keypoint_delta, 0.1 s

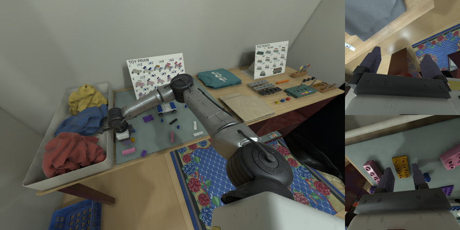R -251 560 341, 0 100 0, -32 0 95, 44. L -354 291 -420, 0 100 0, 36 0 93, 94. Head -69 47. Camera 598, 0 73 68, 100 0 0

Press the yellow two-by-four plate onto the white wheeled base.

R501507499
